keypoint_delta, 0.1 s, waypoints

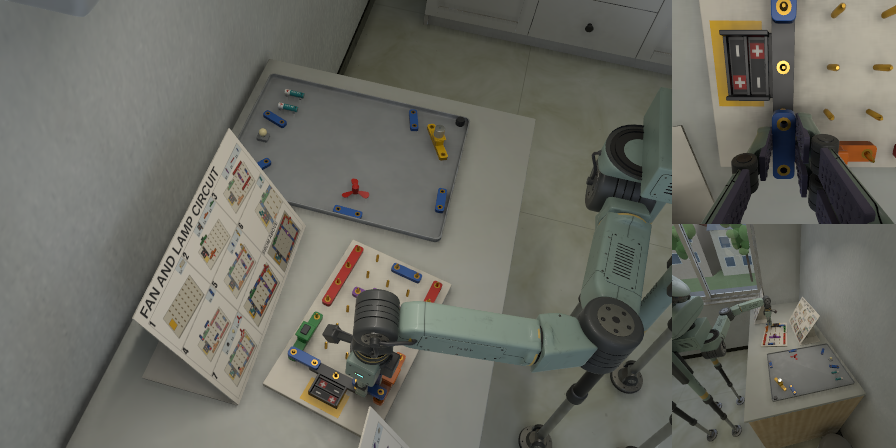R 88 1165 477, 0 100 0, 47 0 88, 19. Base. Camera 1227, 2 82 58, 100 -3 0

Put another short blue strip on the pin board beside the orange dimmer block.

R499507500506500507498500493
